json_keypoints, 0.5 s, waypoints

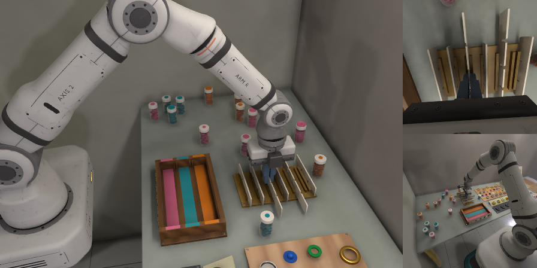R 636 -5 29, 1 0 -100, 100 -8 1, 2. Base. Camera 347 -622 704, 14 78 -61, 97 -22 -5
{"arm": {"points": [634.9, -5.1, 148.6, 625.0, -4.1, 28.5, 647.2, -5.7, 28.7]}, "base": [0.0, 0.0, 0.000]}

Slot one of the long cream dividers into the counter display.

{"arm": {"points": [577.7, -0.4, 221.5, 568.8, 0.5, 101.4, 589.3, -1.0, 101.7]}}
